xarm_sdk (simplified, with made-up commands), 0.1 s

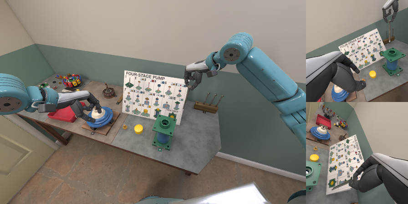R 493 -265 356, 0 -1 -100, 92 40 0, 4, tips 16 33 124, 16 59 125, 7 45 63. L 418 141 341, -14 -31 -94, -91 42 0, 15, tips 15 -26 125, 15 -68 126, 7 -44 74. Base. Camera 113 -16 685, 68 -14 -72, -20 -98 0
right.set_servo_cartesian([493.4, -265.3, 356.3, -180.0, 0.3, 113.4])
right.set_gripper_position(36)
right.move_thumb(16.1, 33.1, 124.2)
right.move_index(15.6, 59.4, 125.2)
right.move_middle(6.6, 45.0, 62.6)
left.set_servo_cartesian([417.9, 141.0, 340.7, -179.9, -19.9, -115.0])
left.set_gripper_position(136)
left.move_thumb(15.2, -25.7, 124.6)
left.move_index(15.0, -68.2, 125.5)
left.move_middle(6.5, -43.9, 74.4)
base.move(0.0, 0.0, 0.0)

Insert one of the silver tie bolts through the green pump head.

right.set_servo_cartesian([471.3, -233.8, 362.8, -180.2, -0.2, 116.8])
right.set_gripper_position(0)
right.move_thumb(17.3, 44.3, 121.0)
right.move_index(17.7, 49.0, 122.2)
right.move_middle(6.6, 45.0, 62.5)
left.set_servo_cartesian([418.0, 141.1, 340.7, -179.9, -19.9, -115.0])
left.set_gripper_position(135)
left.move_thumb(15.3, -25.8, 124.5)
left.move_index(15.0, -68.4, 125.3)
left.move_middle(6.5, -44.1, 74.0)
